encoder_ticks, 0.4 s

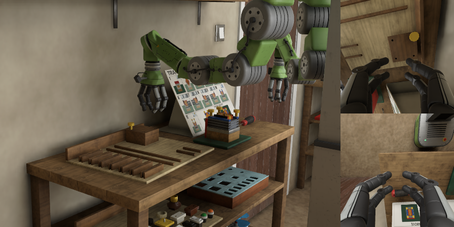R joints 51 -23 85 51 62 -151 -78, 332 -504 135, 0 0 -100, 0 100 0, 22, tips 18 -19 147, 18 19 147, -18 19 147, -18 -19 146. L joints -15 27 42 40 56 -142 -117, 607 50 140, -1 0 -100, 99 -14 -1, 36, tips 19 26 146, 18 -26 147, -18 -25 146, -18 26 147. Torso joints 762. Base. Camera -513 1476 536, 57 -79 -22, -81 -59 2
2625,1789,3017,2634,2756,335,1157,22,18,-19,147,18,19,147,-18,19,147,-18,-19,146,1872,2360,2531,2499,2685,429,718,36,19,26,146,18,-26,147,-18,-25,146,-18,26,147,762,0,0,2048

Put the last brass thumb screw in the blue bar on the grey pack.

2626,1789,3017,2633,2757,335,1156,23,18,-20,146,18,20,147,-18,19,147,-18,-19,147,1930,2483,2337,2521,2604,535,351,36,19,26,146,18,-26,146,-18,-26,146,-18,25,146,762,0,0,2048
